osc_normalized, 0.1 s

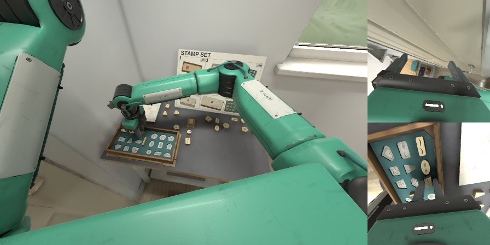R 511 110 42, -1 0 -100, 93 -36 -1, 24. L 238 296 767, -39 76 -53, 68 -15 -72, 110. Base. Head -12 52. Camera 129 -16 559, 60 -13 -79, -21 -98 0

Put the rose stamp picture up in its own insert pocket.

[0.002, 0.001, 0.046, 0.000, 0.000, 0.000, 0.56, 0.000, 0.000, 0.000, 0.000, 0.000, 0.000, -1.00, 0.000, 0.000, 0.000, 0.000, 0.000]
